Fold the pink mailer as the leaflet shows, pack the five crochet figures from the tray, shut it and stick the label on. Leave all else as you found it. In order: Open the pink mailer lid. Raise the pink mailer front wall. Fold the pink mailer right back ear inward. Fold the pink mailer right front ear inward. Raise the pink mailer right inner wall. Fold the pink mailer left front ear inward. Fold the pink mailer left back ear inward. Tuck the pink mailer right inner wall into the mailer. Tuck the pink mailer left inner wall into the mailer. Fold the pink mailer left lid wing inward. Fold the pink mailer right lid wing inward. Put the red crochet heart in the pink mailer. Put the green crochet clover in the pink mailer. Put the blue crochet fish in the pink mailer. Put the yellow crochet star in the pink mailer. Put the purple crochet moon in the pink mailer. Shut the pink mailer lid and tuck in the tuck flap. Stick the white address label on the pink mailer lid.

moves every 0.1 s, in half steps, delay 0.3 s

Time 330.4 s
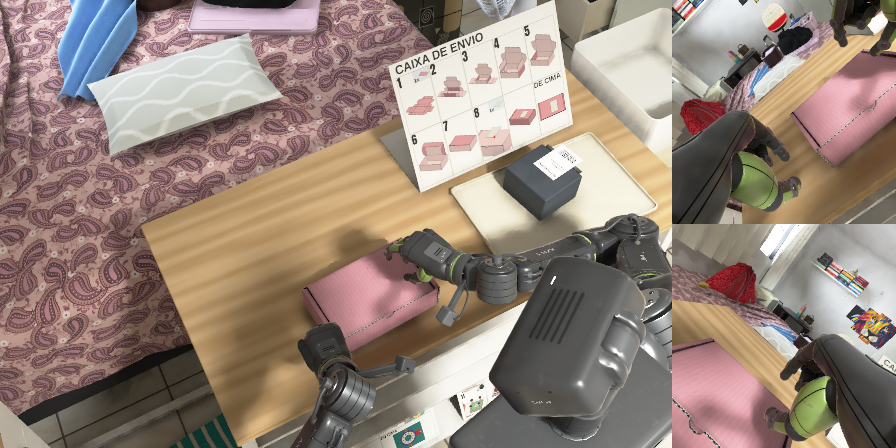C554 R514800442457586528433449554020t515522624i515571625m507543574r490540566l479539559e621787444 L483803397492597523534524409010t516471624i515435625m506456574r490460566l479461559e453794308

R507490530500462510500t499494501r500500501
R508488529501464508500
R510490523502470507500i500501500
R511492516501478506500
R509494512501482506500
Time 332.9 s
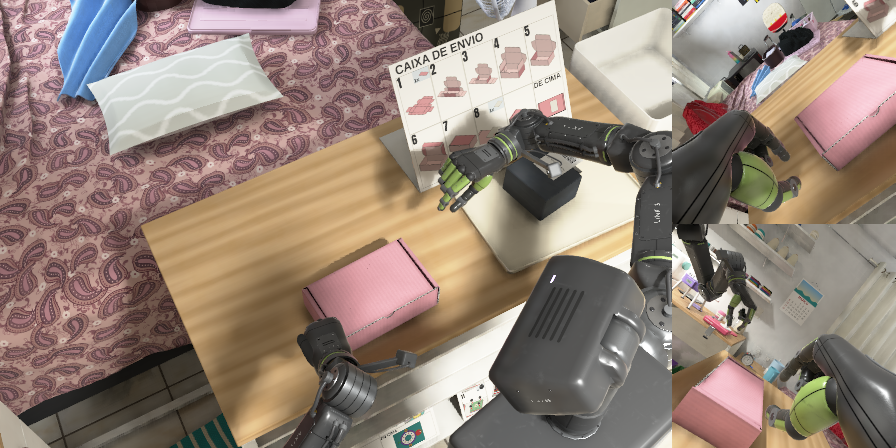C554 R540794470442570458444428459018t515523624i515570625m506543574r490540566l478539560e624747454 L483799397491597522534524409010t516471624i515435625m506456574r490460566l479461559e452793310

R496496495
R496496495 L498498496
hold
L500498497
hold
hold
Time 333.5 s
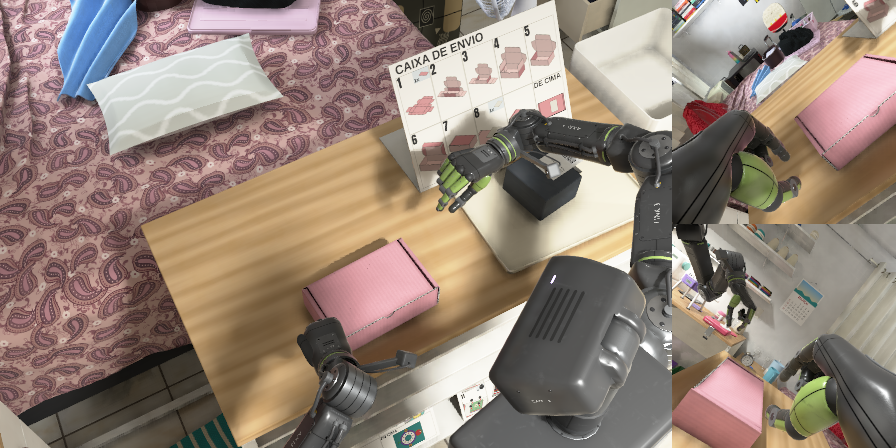C554 R539794470442569458444428459018t515523624i515570625m506543574r490540566l478539560e624747454 L483799397491597522534524409010t516471624i515435625m506456574r490460566l479461559e452793310

B500496500
R500498497500498500500 B499489500
B499480500
B498472500
B498464500
B497457500
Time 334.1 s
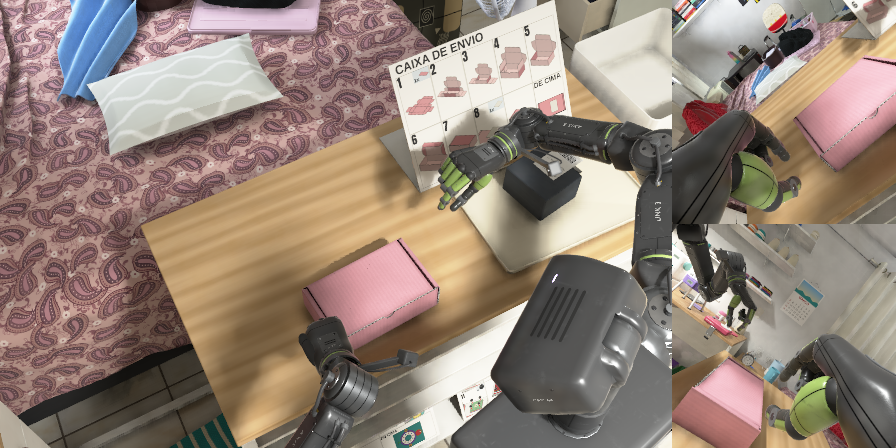C554 R541794471442570457444428458018t515523624i515570625m506543574r490540566l478539560e625747456 L484799398492597522534524409010t516471624i515435625m506456574r490460566l479461559e454793311

B497451500
B497447500
B497443501
B496439501
B496437500
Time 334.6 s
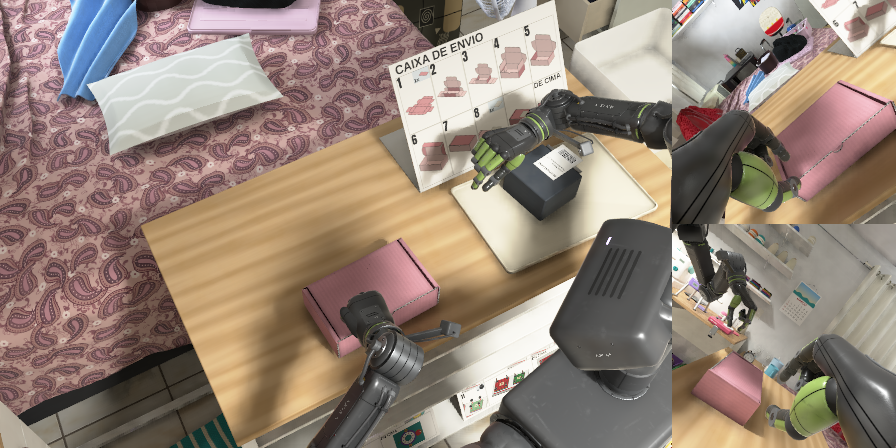C554 R560794484442570457444428459018t515523624i515570625m506543574r490540566l478539560e641747467 L503799411491597522534524409010t516471624i515435625m506456574r490460566l479461559e470793323

B496436500
B496436500
B496437500
B496439500
B496443500
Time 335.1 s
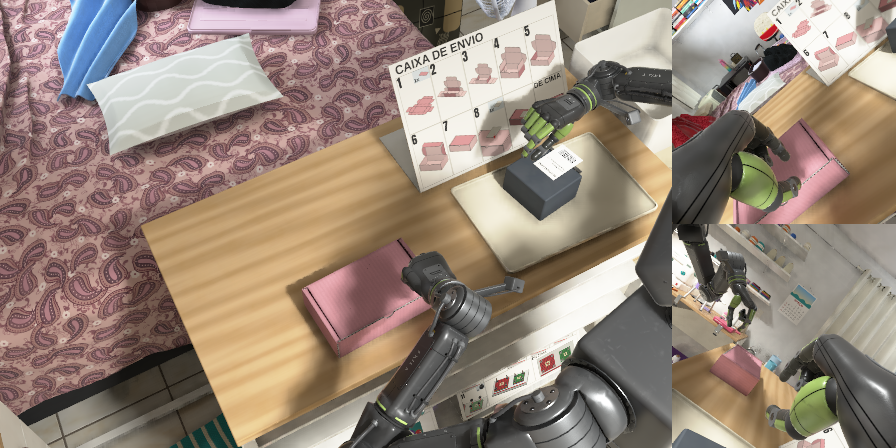C554 R587794504442569457444428459018t515523624i515570625m506543574r490540566l478539560e668747487 L530799431491597522534524409010t516471624i515435625m506456574r490460566l479461559e497793342

B497447500
B498452500
B498458501
B498466501
B498473500
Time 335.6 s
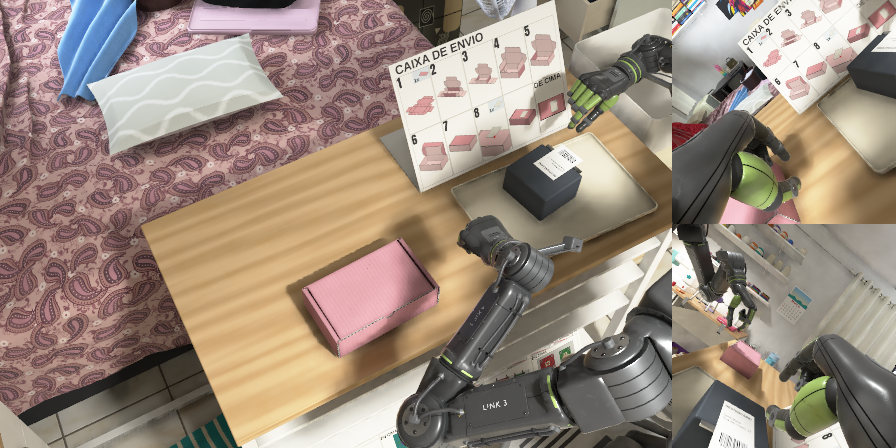C554 R611794521442569457444428459018t515523624i515570625m506543574r490540566l478539560e694747505 L554799447491597522534524409010t516471624i515435625m506456574r490460566l479461559e523793360

B498481500
R498496496 B499489500
hold
hold
hold
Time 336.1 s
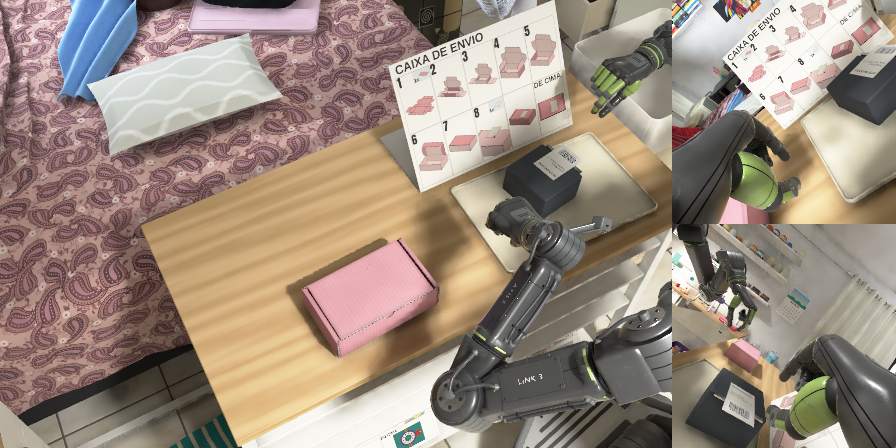C554 R624794531442569457444428459018t515523624i515570625m506543574r490540566l478539560e708747515 L568799457491597522534524409010t516471624i515435625m506456574r490460566l479461559e537792370

hold
hold
hold
hold
hold
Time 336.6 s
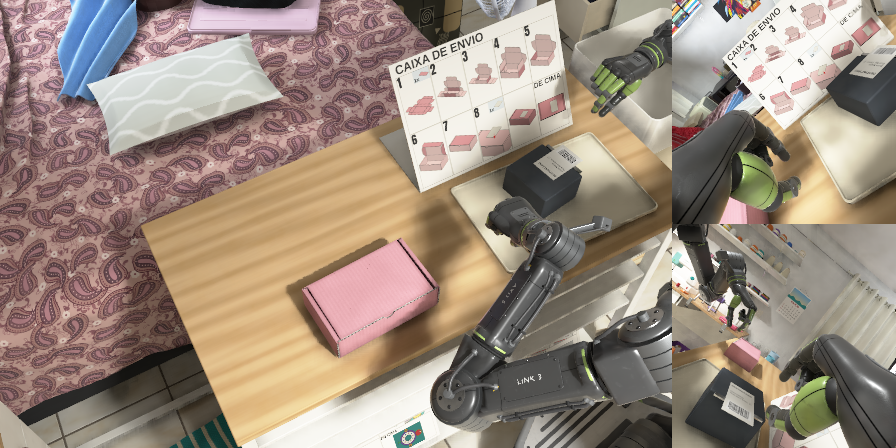C554 R624794531442569457444428458018t515523624i515570625m506543574r490540566l478539560e708747516 L568799458491597522534524409010t516471624i515435625m506456574r490460566l479461559e538793371

R495524494496500505500
R492552491491500511500
R492564491490500513500
R490562490492500514500
R491562488491502515500
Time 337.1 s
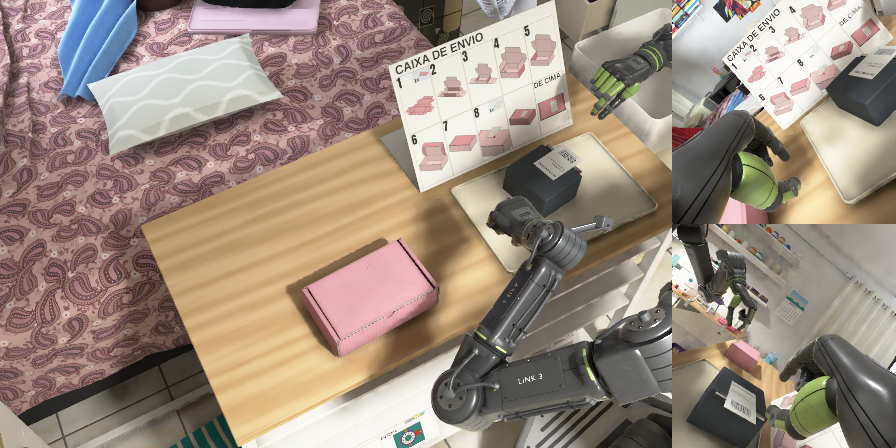C554 R624796531441568456445427459018t515523624i515570625m506543574r490540566l478539560e708749516 L568799458491597522534524409010t516471624i515435625m506456574r490460566l479461559e538793371

R491558488490502513500
R493534492494500508500
R498510496
hold
hold
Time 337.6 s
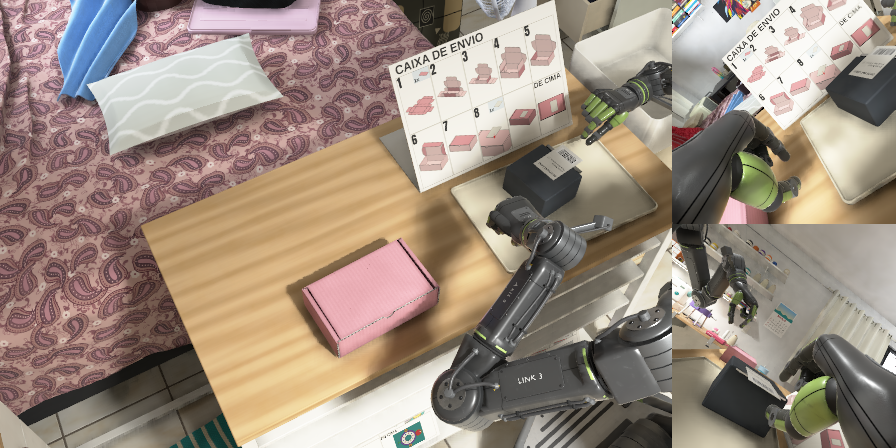C554 R622813529433556451455417467018t515523624i515570625m506543574r490540566l478539560e699764516 L568799458491597522534524409010t516471624i515435625m506456574r490460566l479461559e538793371

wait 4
R501496498
hold
hold
hold
R489502489
R476506479
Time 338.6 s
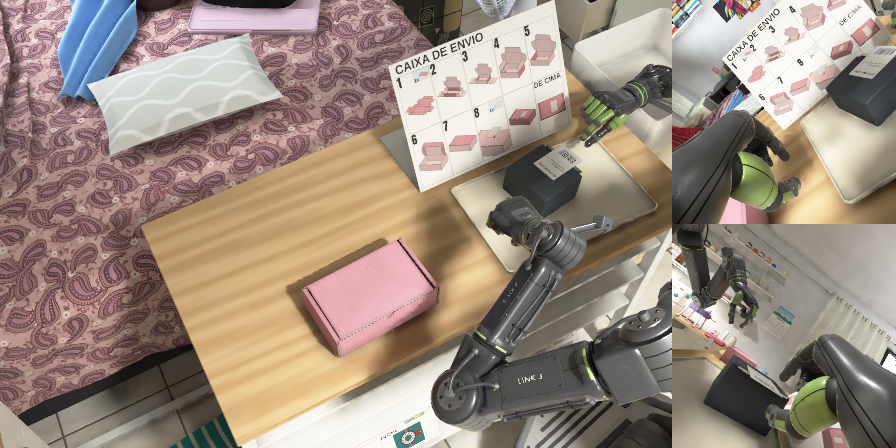C554 R622814529432554450456416468018t515523624i515570625m506543574r490540566l478539560e698766516 L568799458491597522534524409010t516471624i515435625m506456574r490460566l479461559e538793371

R468508476
R468504476e486498502
R468502476e486496502
R471498478
R484498485
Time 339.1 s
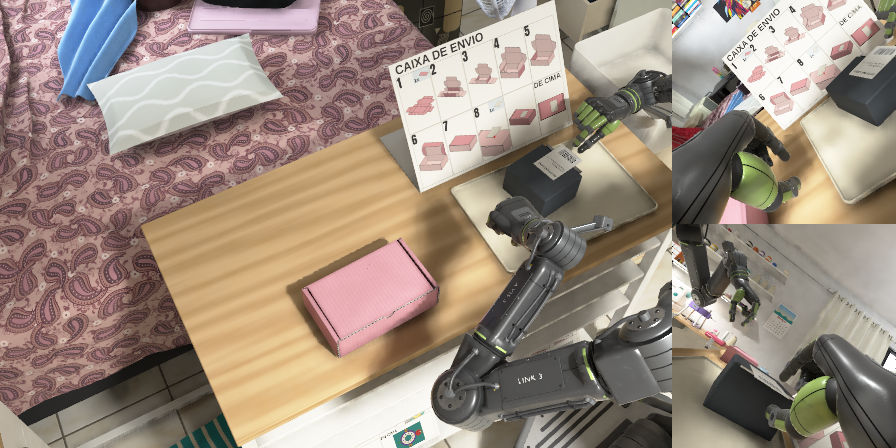C554 R618815526432554450456416468018t515523624i515570625m506543574r490540566l478539560e696767516 L568799458491597522534524409010t516471624i515435625m506456574r490460566l479461559e538793371

R495496494
hold
hold
Rt500505500i500495500
hold
Ri500495500
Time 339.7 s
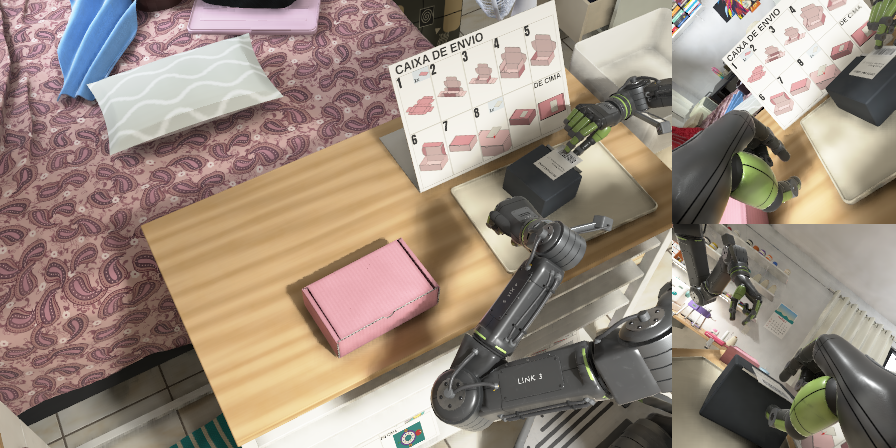C554 R612816522432554450456416468018t515523624i515570625m506543574r490540566l478539560e695766516 L568799458491597522534524409010t516471624i515435625m506456574r490460566l479461559e538793371

Rt500504500i500495500
Ri500495500
Rt500504500i500494500
Rt500504500i501494500
R500498497t500504500i501494500
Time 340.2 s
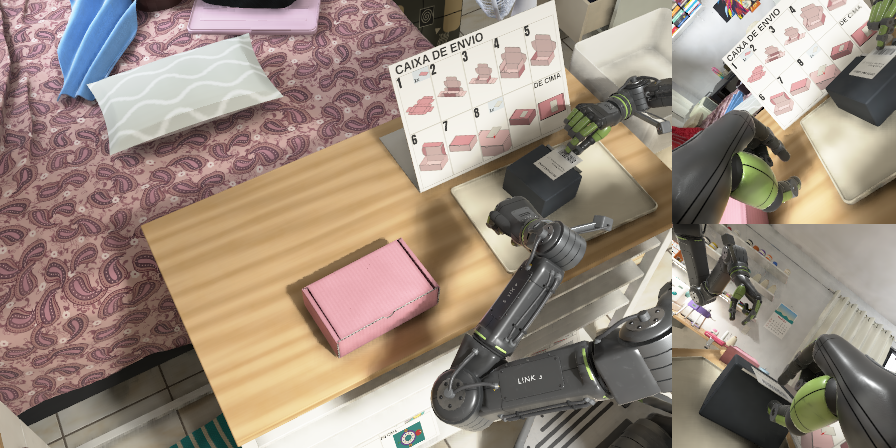C554 R612816522432554450456416468009t515529624i515563626m506543574r490540566l478539560e695766516 L568799458491597522534524409010t516471624i515435625m506456574r490460566l479461559e538793371

Rt500504500i501494500
Rt500504500i501494500
Rt500504500
Rt500504500i500499499
Rt500505500
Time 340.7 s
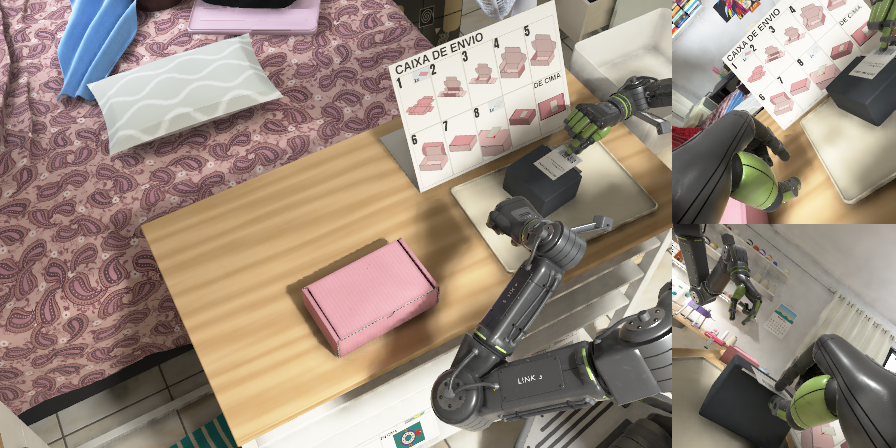C554 R612816522432554450456416468000t515535624i516555626m506543574r490540566l478539560e695766516 L568799458491597522534524409010t516471624i515435625m506456574r490460566l479461559e538793371

Rt500504499i501493498
Rt501510496i502485495m500500497r500500497l500500498
Rt501515494i503479492l501500497
Rt502517493i504480492m500500497r500500497
Rm500500497r500500497l501501497
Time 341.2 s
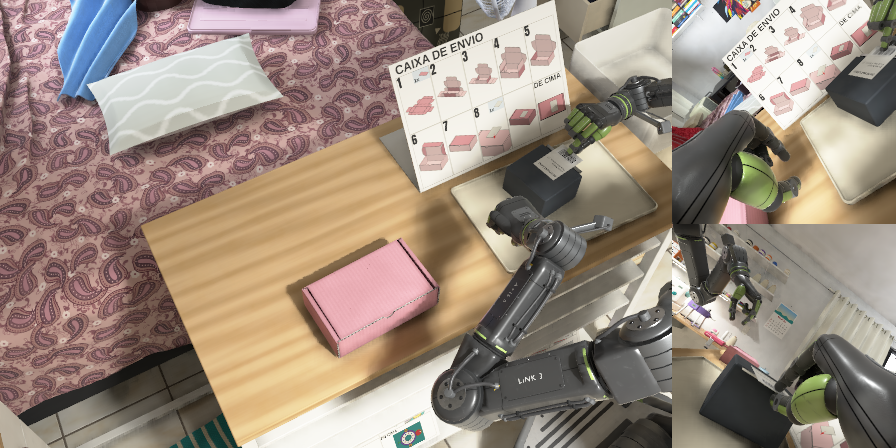C554 R612816522432554450456416468000t515537625i516554626m506543574r490540566l478539560e695766516 L568799458491597522534524409010t516471624i515435625m506456574r490460566l479461559e538793371

R501504496501500498500m500500497r500500497
Rt501514495m500500497r500500497l500500498
Rm500500497r500500497l500500498
Rm500500497l500500498
Rm500500497r500501497l500501498
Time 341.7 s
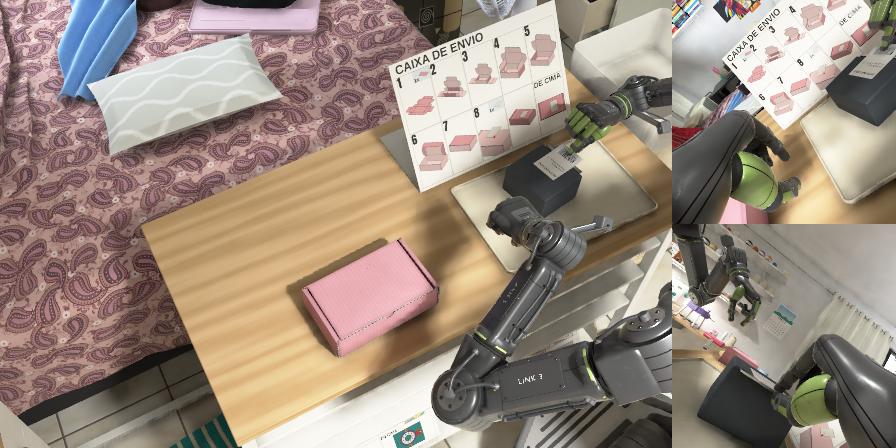C554 R612815522432554450457416468000t515539623i516552626m506543569r490540561l479540555e695766516 L568799458491597522534524409010t516471624i515435625m506456574r490460566l479461559e538793371

hold
R500502497m500501497r500501498l500501498
R500492497
R500482497
R500474497m500501499r499501499
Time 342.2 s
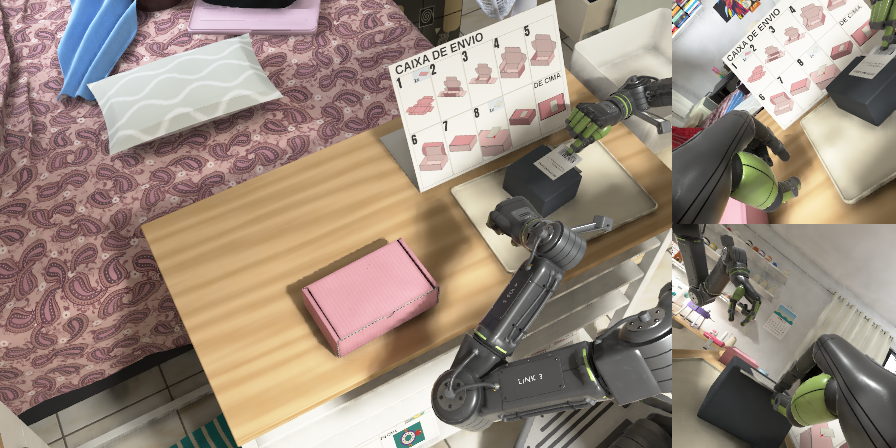C554 R612815522432554450457416468000t515539624i516552626m506544565r490541558l478541553e695766516 L568799458491597522534524409010t516471624i515435625m506456574r490460566l479461559e538793371

R500466497
R501458498
R504456498
R503452500
R504448501
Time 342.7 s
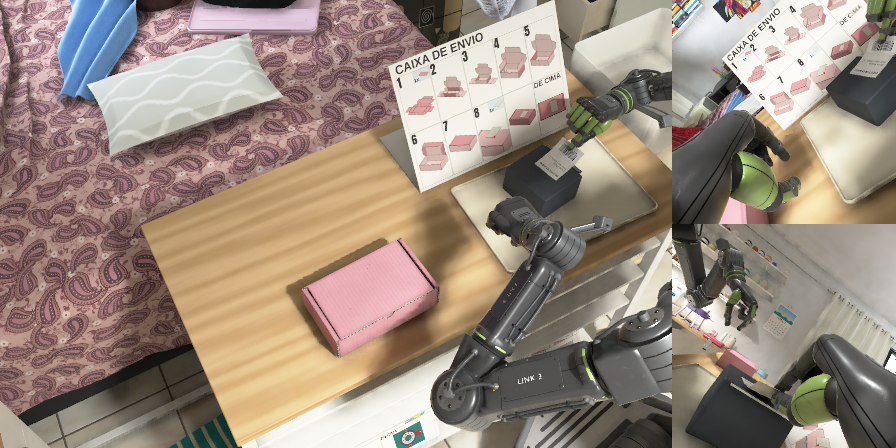C554 R611809521432555450456416468000t515540623i517550625m506545562r490542556l478541551e697763516 L568799458491597522534524409010t516471624i515435625m506456574r490460566l479461559e538793371

R509444505
R512446507e518468499
R508464503
R503486500
hold
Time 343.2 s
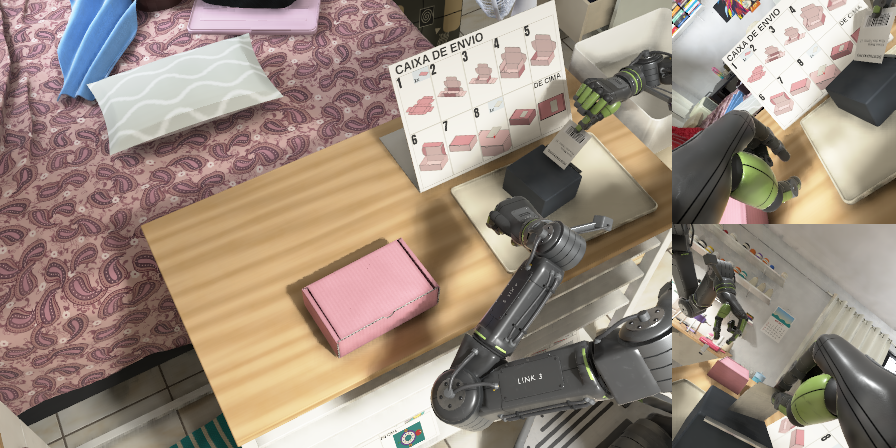C554 R613798522432555451456416468000t515540623i517550625m506545562r490542556l478541551e703756517 L568799458491597522534524409010t516471624i515435625m506456574r490460566l479461559e538793371

R500498497
R495496496500502500500 L499498502500502500500
R474496488499516502500 L486498522496512499500
R450494479498528503500 L470498545493524500500
R441494478498534503500 L462496556491530498500
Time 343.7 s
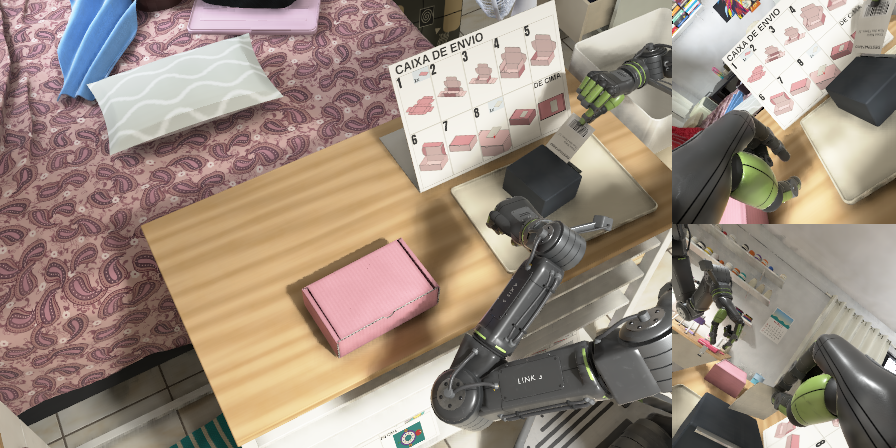C554 R614794523432555450456416468000t515540623i517550625m506545562r490542556l478541551e704753517 L568799458491597522534524409010t516471624i515435625m506456574r490460566l479461559e538793371

R440494479498536503500 L463496558491530498500
R445494480498538503500 L463496558491530498500
R449494481498538503500 L463498558491532498500
R453494482498536503500 L465496559493532500500
R457496484498536503500e506538492 L465496559493530500500
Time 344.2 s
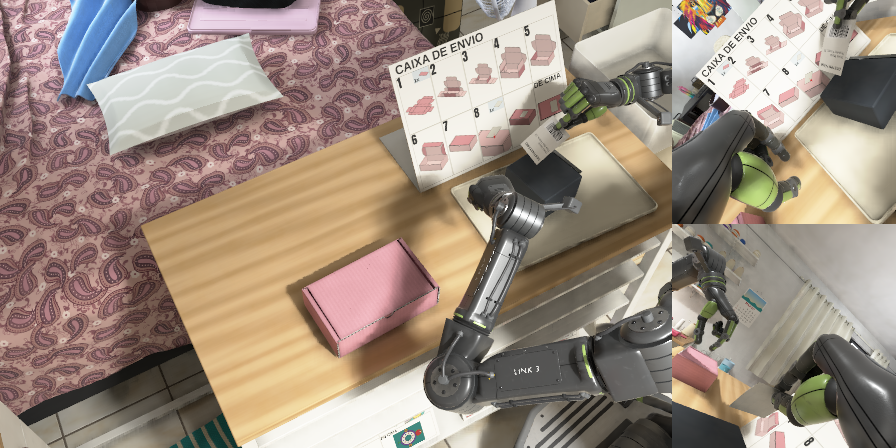C554 R599792519421552469451415482000t515540623i517550625m506545562r490542556l478541551e708754516 L560799471496599515512516402010t516471624i515435625m506456574r490460566l479461559e535788376

R461496485496538502500t503514495i503484493r500501499 L463496558491530498500
R465496483496536502500 L467496553493528500500
R474498485499530502500 L481496531497516500500
R484498488499524502500e500580470 L495498509499506502500
R489498489499520502500e497576468
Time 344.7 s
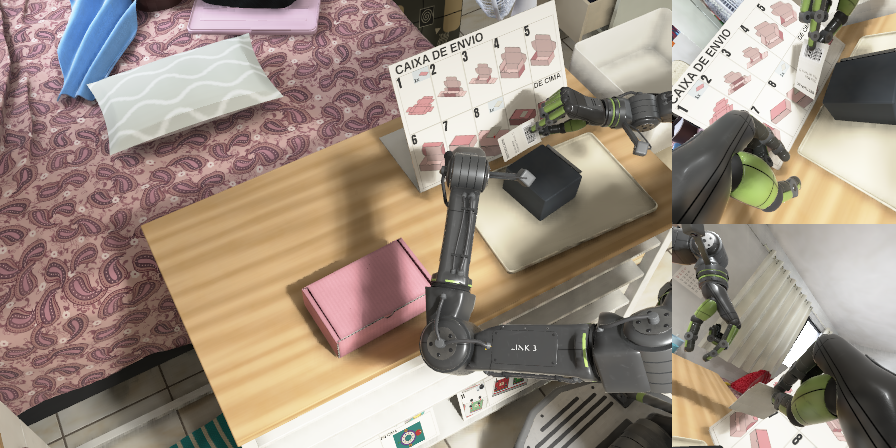C554 R587791516414550496450414502000t515540623i517550625m506545562r490542556l478541551e711764513 L550799487501600506484507402010t516471624i515435625m506456574r490460566l479461559e534781390

R485494486499522504500e489554479
R483494487499530504500e477520497
R483498487499536502500
R487500485498536499500
R493500482498536499500
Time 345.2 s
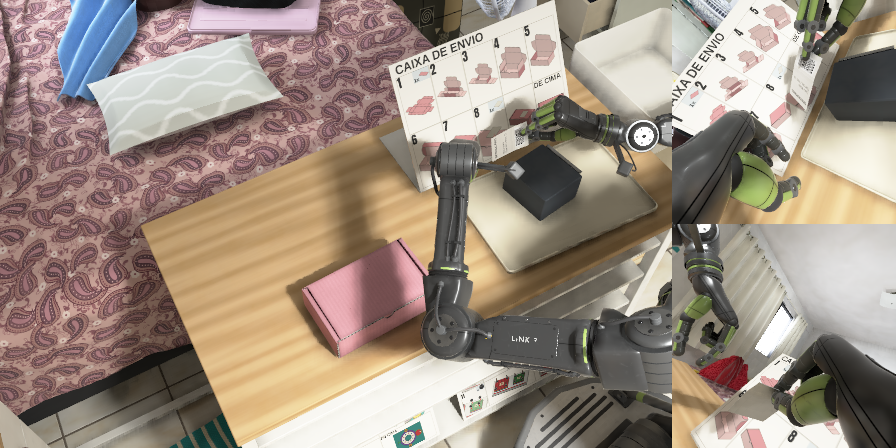C554 R583791514413549512453413513000t515540623i517550625m506545562r490543556l478541551e711783506 L549799489501600505478505403010t516471624i515435625m506456574r490460566l479461559e535779394

R496500482499536502500
R499500479499536502500
R503498477499536502500
R507498475498536503500
R511498473498536503500
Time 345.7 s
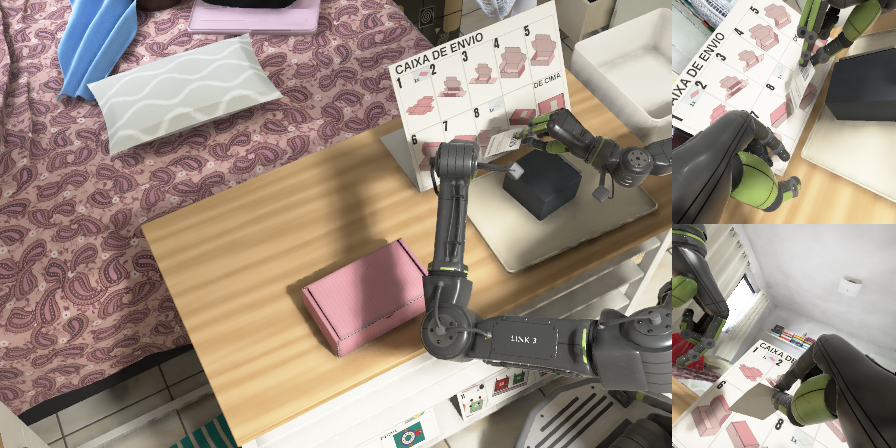C554 R580791512422548540462413531000t515540623i517550625m506545562r490543556l478541551e701786507 L549799489501600505479505402010t516471624i515435625m506456574r490460566l479461559e535779394

R515498471499536502500
R516500469499536502500
R518500466498536503500
R521500463498536503500
R519500469499528502500e456524469
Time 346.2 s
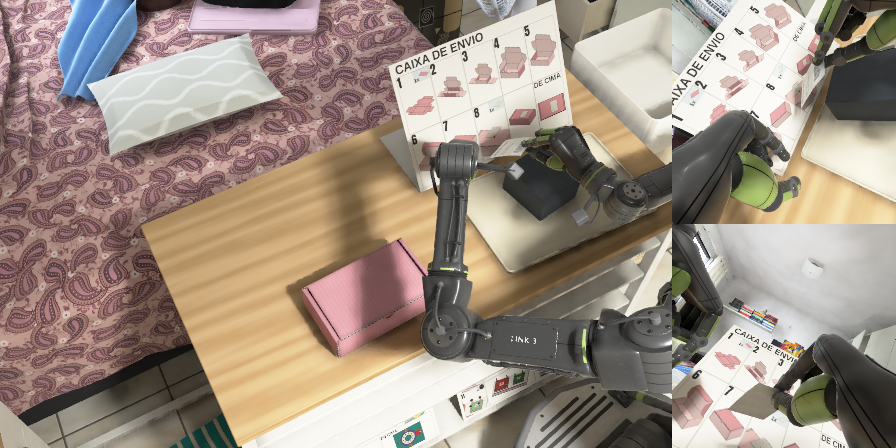C554 R583791507437549560474413543000t515540623i517550625m506545562r490543556l478541551e688798500 L549799489501600505479505402010t516471624i515435625m506456574r490460566l479461559e535779394

hold
R504498498500504500500
Rt504514494
hold
hold
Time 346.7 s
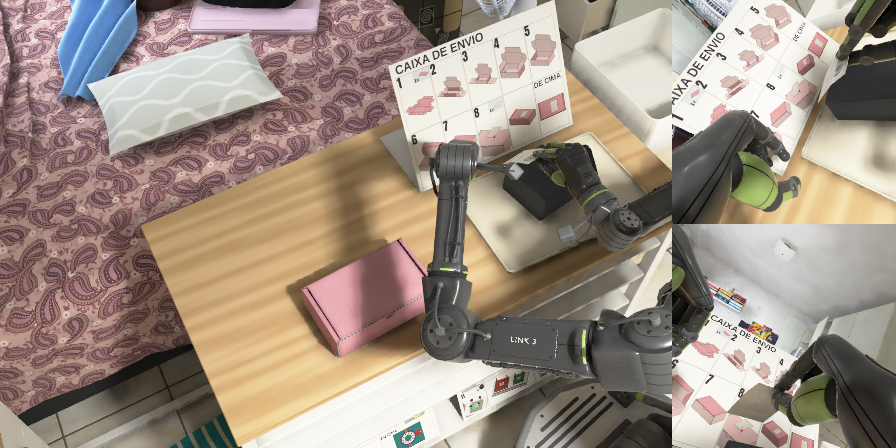C554 R588792500453549574487414550000t515540623i517550625m506545562r490543556l478541551e677805492 L548799489501600505479505402010t516471624i515435625m506456574r490460566l479461559e535779394

hold
hold
hold
B500502500
B500508500
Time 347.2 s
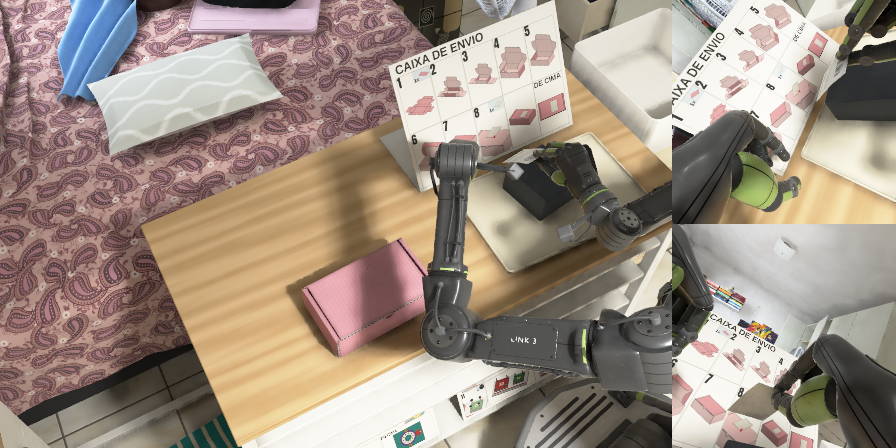C554 R588792500454550574487414550000t515540623i517549625m506545562r490543556l478541551e677805491 L549799489501600505479505402010t516471624i515435625m506456574r490460566l479461559e535779394

B500516499
B500525498
B500533498
B500540498
B500547498
B500553497
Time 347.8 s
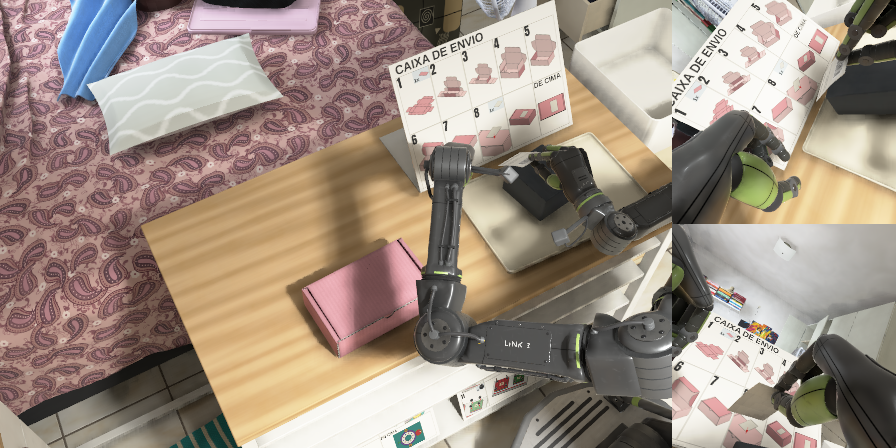C554 R584792497454550574488414550000t515540623i517549625m506545562r490543556l478541551e672805487 L545799486501600505478505403010t516471624i515435625m506456574r490460566l479461559e530779391

B500557497
B500561497
B500564497
B500565496
B500565496
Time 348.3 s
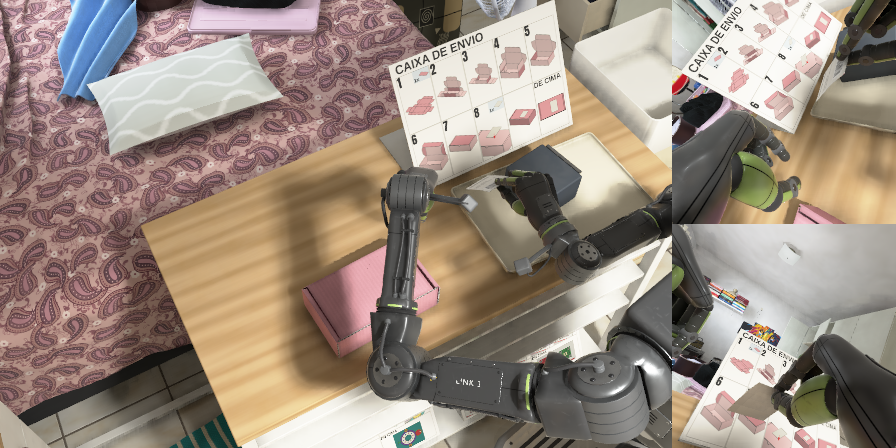C554 R564792481455550574488414550000t515540623i517549625m506545562r490543556l478541551e653805471 L525799470501600505477505403010t516471624i515435625m506456574r490460566l479461559e510779376

B500565496
B500563497
B500559497
B500555497
B499550497
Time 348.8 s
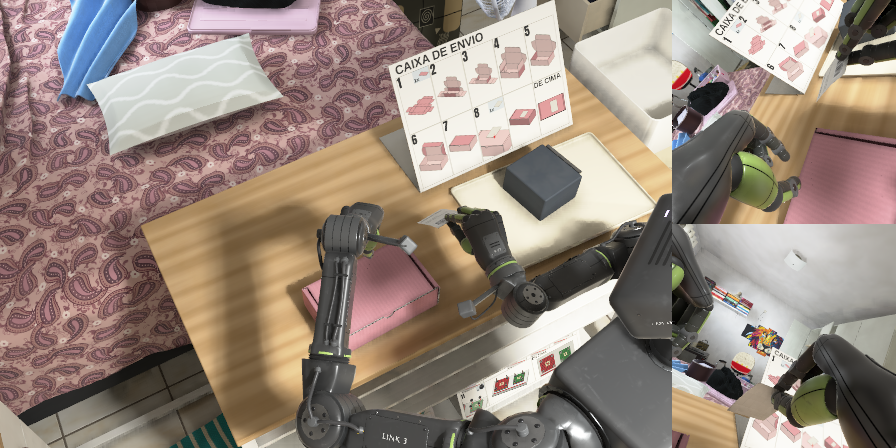C554 R538792460456550575489414550000t515540623i517549625m506545562r490543556l478541551e627805449 L498799450501600505476505403010t516471624i515435625m506456574r490460566l479461559e482779356

B499544498
B500538498
B500530498
B500522499
Rt505514495 B500513499
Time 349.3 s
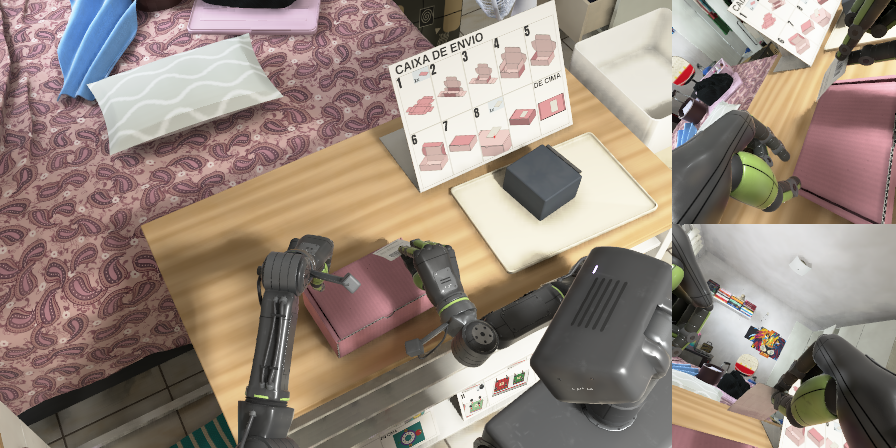C554 R516792443457550575489414550000t515540623i517549625m506545562r490543556l478541551e605805431 L477799433501600505475505403010t516471624i515435625m506456574r490460566l479461559e460779339

hold
hold
hold
hold
hold
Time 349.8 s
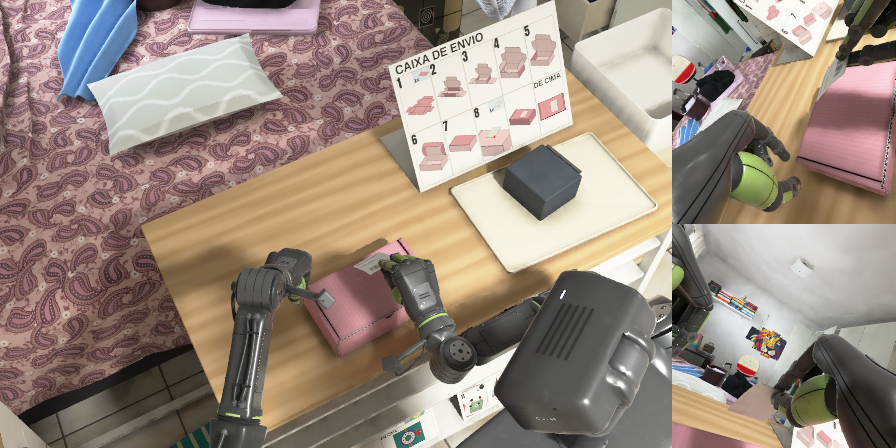C554 R508792437457550575489414550000t516540623i517549625m506545562r490543556l478541551e598805425 L469799428501600505475505403010t516471624i515435625m506456574r490460566l479461559e451779334

hold
hold
hold
R503502500 L506498502i500501500
R502520507 L523500516500502500500t499496500i500505500
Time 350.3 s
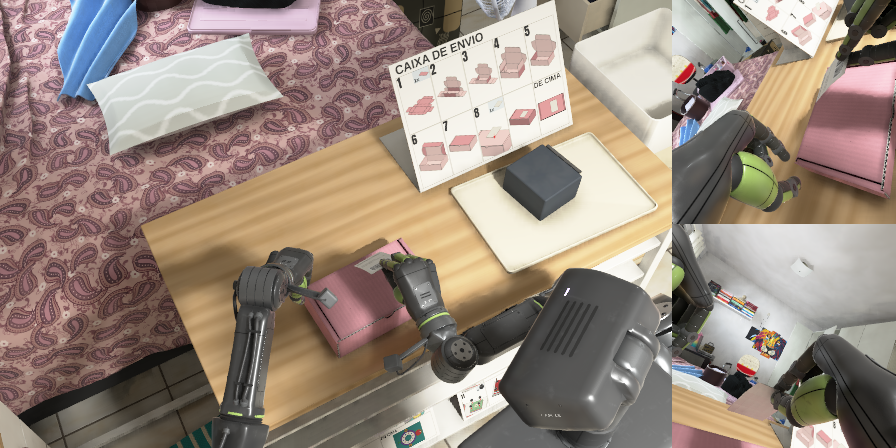C554 R509792437457550575490414550000t516540623i517549625m506545562r490543556l478541551e597805425 L469799428501600505475505403010t516471624i515435625m506456574r490460566l479461559e452779334

R503538515 L543502533500506500500
R504546518 L551504542500508500500t500496500i501505500
R503544515 L553504543500508500500t500496500i501505500
R502536507 L552502540502506501500
R504528498 L551502539502506501500t500496500
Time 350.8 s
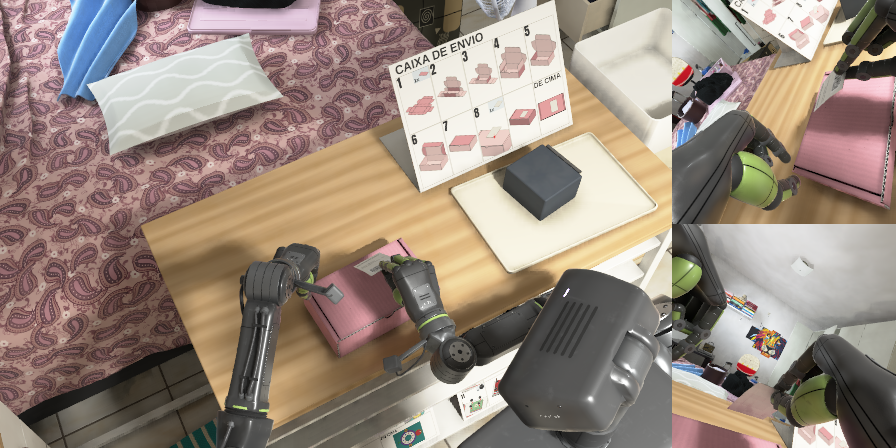C554 R509796439457550575489414550000t516540623i517549625m506545562r490543556l478541551e599806424 L473800431502600505473505404006t515469624i515439626m506456574r490460566l479461559e453779338

R506522489 L551504539500508500500t500498500i500503499
R508520486 L551506539500508500500t501493498i501508497m500501499r500500498l500500499
R508520486e504504495 L552514535t500499499i500502499m500501500r500501500l500501500
R507522488e502502497 L551522529502504501500t501494498i501505498m500500499r500500499l500500499
R506522489 L550532521t501490497i502509497m500500497r500500497l501500497
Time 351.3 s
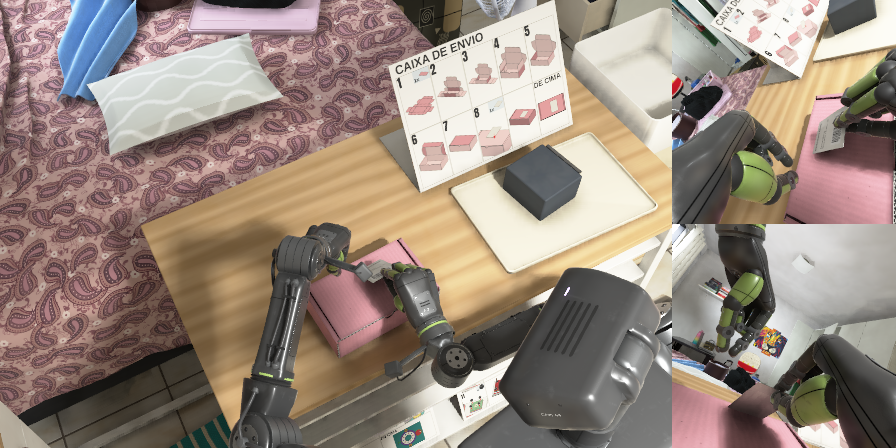C554 R509806440457549576490414550000t516540623i517549625m506545562r490543556l478541551e602808422 L487801443502600505466505406000t515464624i516444625m506456574r490460566l479461559e461779350

R505522491 L544536511t501487495i502512495r500500497
R503514492 L528522504i502512495m500500497r500500497
L510506500t500503502i499495502m500500503r500500502l500500502
Lm500500502r500500502
Lm500500504l500500503
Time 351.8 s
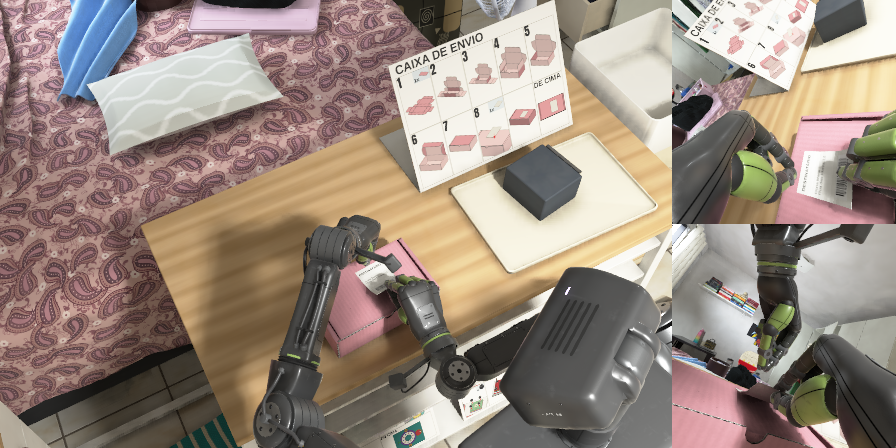C554 R511812438457550575490414550000t516540623i517549625m506545562r490543556l478541551e604810420 L500808451502600505463505407000t516459623i517449624m506456571r490460563l479461556e469782357

L500498497t500501500r500500502
hold
L500498497
hold
L500498497
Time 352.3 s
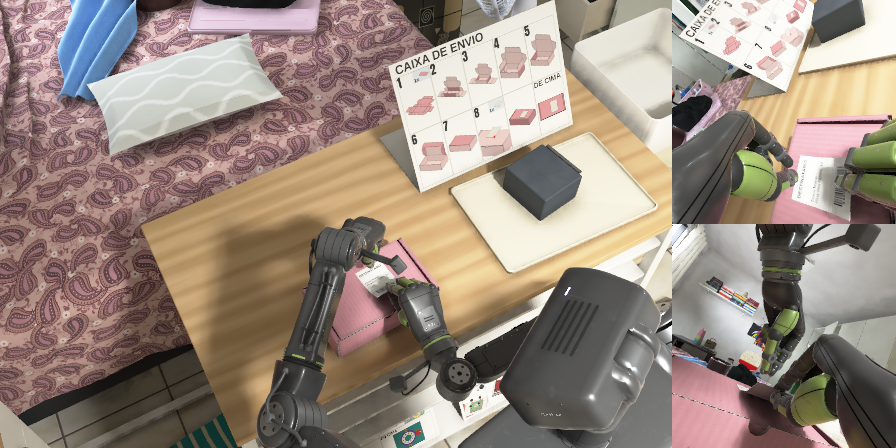C554 R511813437457550575490414550000t516540623i517549625m506545562r490543556l478541551e604810420 L501810451502600505463505407000t515462624i516444626m506457574r490460565l479461559e469782357

hold
hold
L500514497t499496500i500505499
L501532496
L501536496t500496500
L500528497t501497499i501503499
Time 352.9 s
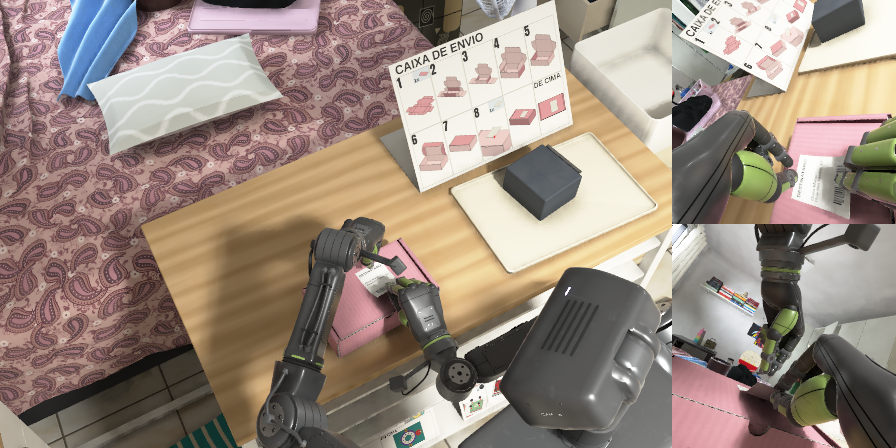C554 R511813437457550575490414550000t516540623i517549625m506545562r490543556l478541551e604810420 L501810451502600505463505407000t515462624i516444626m506457574r490460566l479461559e469782357

L500522500t501491497i501509497m500500498r500499498l500500499
L501520498t502486494i503515494m500500497r500500497l500500497
Lt502483493i503517493m500500497l501500497
Lm500500497r500500497
L501512498t502484494m500500497r500500497l501499498
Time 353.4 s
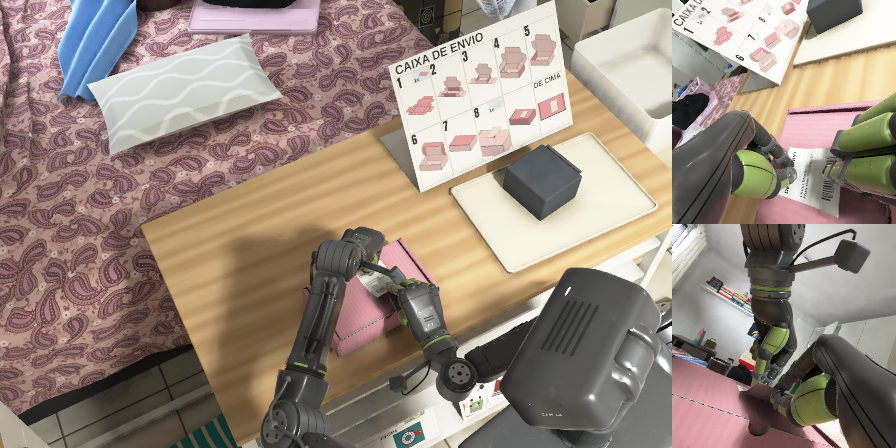C554 R511813437457550575490414550000t516540623i517549625m506545562r490543556l478541551e604810420 L501817451502600505463506407000t515459624i517448625m506456573r490460565l479461559e470786356

Lm500500497l500500498
Lm500500497r500500497l500500498
Lm500500497l500500498
Lm500500497r500499497l500499498
L501516498m500500497l500499498
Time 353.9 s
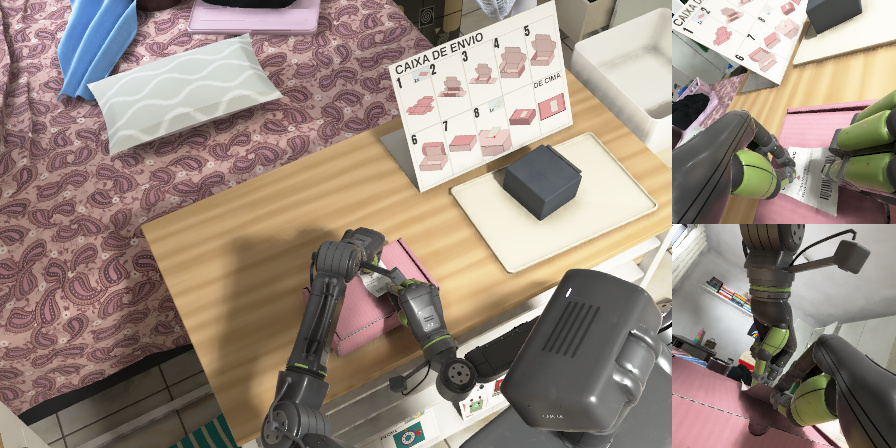C554 R511813437457550575490414550000t516540623i517549625m506545562r490543556l478541551e604810420 L501818450502600505463506407000t515458624i518449625m506456568r491460561l479460555e470786355

L501518498m500500497l500499498
Lm500499498r499499499
Lr499499499l500499499
Lm500499499r499499499
Lr500499499
